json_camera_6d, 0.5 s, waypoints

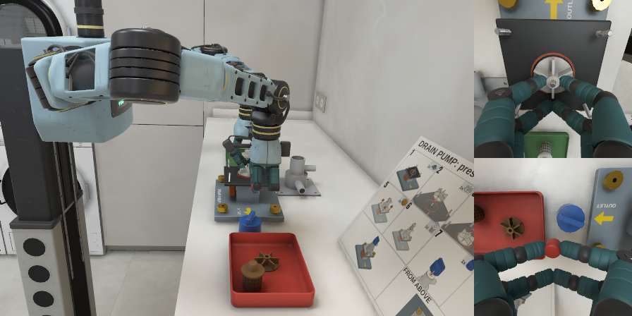R 57 81 796, -3 94 34, -4 -34 94, 10, tips 19 -13 108, 19 13 108, -19 5 107, -19 -5 107. L 29 17 1006, -4 94 34, -100 -2 -6, 12, tips 19 14 130, 19 -14 131, -19 -6 128, -19 5 128. Base. Camera 463, 4 -94 -34
{"right": {"position": [0.057, 0.081, 0.796], "rotation": [-0.999, -0.020, -0.045, -0.036, -0.337, 0.941], "gripper": 0.010, "thumb": [0.019, -0.013, 0.108], "index": [0.019, 0.013, 0.108], "middle": [-0.019, 0.005, 0.107], "ring": [-0.019, -0.005, 0.107]}, "left": {"position": [0.029, 0.017, 1.006], "rotation": [0.048, 0.339, -0.940, -0.998, -0.018, -0.057], "gripper": 0.012, "thumb": [0.019, 0.014, 0.130], "index": [0.019, -0.014, 0.131], "middle": [-0.019, -0.006, 0.128], "ring": [-0.019, 0.005, 0.128]}, "base": [0.000, 0.000, 0.000]}

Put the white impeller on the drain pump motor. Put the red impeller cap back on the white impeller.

{"right": {"position": [0.057, 0.081, 0.795], "rotation": [-0.999, -0.024, -0.040, -0.030, -0.331, 0.943], "gripper": 0.000, "thumb": [0.019, -0.007, 0.104], "index": [0.019, 0.003, 0.101], "middle": [-0.019, -0.003, 0.100], "ring": [-0.019, 0.003, 0.100]}, "left": {"position": [0.030, 0.015, 1.005], "rotation": [0.048, 0.337, -0.940, -0.998, -0.018, -0.057], "gripper": 0.000, "thumb": [0.018, -0.001, 0.124], "index": [0.019, 0.009, 0.119], "middle": [-0.019, 0.008, 0.120], "ring": [-0.019, -0.010, 0.119]}, "base": [0.000, 0.000, 0.000]}
